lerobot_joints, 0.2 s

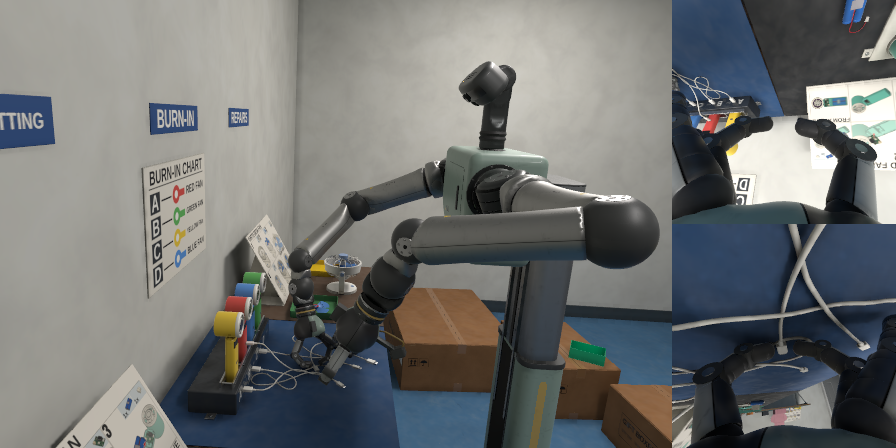R joints 68 18 -106 69 -54 13 -62, 476 -27 5, -25 35 -90, -91 -41 9, 19, tips 0 -19 129, 23 102 129, 0 17 131, -23 102 129. L joints 65 101 -77 131 -51 -11 12, 426 418 252, 44 -12 -89, 26 97 0, 23, tips 0 21 129, 23 -102 129, 0 -19 131, -23 -101 131. Torso joints 852. Base. Camera 403 1210 724, 3 -97 -23, -100 -4 5
{"right_j1.pos": 67.9, "right_j2.pos": 18.5, "right_j3.pos": -106.3, "right_j4.pos": 69.4, "right_j5.pos": -53.9, "right_j6.pos": 13.2, "right_j7.pos": -62.4, "right_grip.pos": 15, "right_thumb_x.pos": 0.0, "right_thumb_y.pos": -19.1, "right_thumb_z.pos": 128.5, "right_index_x.pos": 23.0, "right_index_y.pos": 102.2, "right_index_z.pos": 129.0, "right_middle_x.pos": 0.0, "right_middle_y.pos": 17.2, "right_middle_z.pos": 130.5, "right_ring_x.pos": -23.0, "right_ring_y.pos": 102.2, "right_ring_z.pos": 129.5, "left_j1.pos": 65.0, "left_j2.pos": 100.9, "left_j3.pos": -76.8, "left_j4.pos": 131.3, "left_j5.pos": -51.5, "left_j6.pos": -10.5, "left_j7.pos": 12.0, "left_grip.pos": 18, "left_thumb_x.pos": 0.0, "left_thumb_y.pos": 21.1, "left_thumb_z.pos": 128.8, "left_index_x.pos": 23.0, "left_index_y.pos": -102.1, "left_index_z.pos": 129.2, "left_middle_x.pos": 0.0, "left_middle_y.pos": -19.2, "left_middle_z.pos": 130.5, "left_ring_x.pos": -23.0, "left_ring_y.pos": -100.5, "left_ring_z.pos": 131.1, "t1.pos": 852.3, "forward.pos": 0.0, "left.pos": 0.0, "turn_left.pos": 0.0}

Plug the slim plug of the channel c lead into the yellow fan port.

{"right_j1.pos": 67.7, "right_j2.pos": 18.2, "right_j3.pos": -106.4, "right_j4.pos": 68.9, "right_j5.pos": -53.6, "right_j6.pos": 13.1, "right_j7.pos": -62.6, "right_grip.pos": 15, "right_thumb_x.pos": 0.0, "right_thumb_y.pos": -19.4, "right_thumb_z.pos": 128.6, "right_index_x.pos": 23.0, "right_index_y.pos": 101.9, "right_index_z.pos": 129.0, "right_middle_x.pos": 0.0, "right_middle_y.pos": 17.3, "right_middle_z.pos": 130.4, "right_ring_x.pos": -23.0, "right_ring_y.pos": 101.8, "right_ring_z.pos": 129.1, "left_j1.pos": 65.0, "left_j2.pos": 100.9, "left_j3.pos": -76.8, "left_j4.pos": 131.3, "left_j5.pos": -51.5, "left_j6.pos": -10.5, "left_j7.pos": 12.0, "left_grip.pos": 18, "left_thumb_x.pos": 0.0, "left_thumb_y.pos": 21.2, "left_thumb_z.pos": 128.9, "left_index_x.pos": 23.0, "left_index_y.pos": -101.7, "left_index_z.pos": 129.8, "left_middle_x.pos": 0.0, "left_middle_y.pos": -19.2, "left_middle_z.pos": 130.4, "left_ring_x.pos": -23.0, "left_ring_y.pos": -103.2, "left_ring_z.pos": 128.5, "t1.pos": 852.3, "forward.pos": 0.0, "left.pos": -0.1, "turn_left.pos": 0.0}
